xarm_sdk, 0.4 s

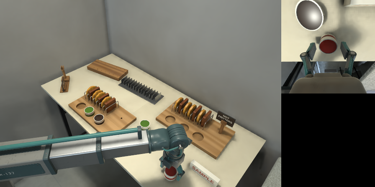R 637 -442 820, 0 0 -100, 2 -100 0, 72. Base. Camera 224 -673 1636, 54 54 -65, 70 -71 0
arm.set_servo_cartesian([637.3, -441.6, 819.6, -179.9, -0.1, 1.3])
arm.set_gripper_position(637)
base.move(0.0, 0.0, 0.0)

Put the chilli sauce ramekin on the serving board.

arm.set_servo_cartesian([637.1, -441.3, 812.8, -179.9, -0.2, 1.3])
base.move(-0.2, 0.0, 0.0)
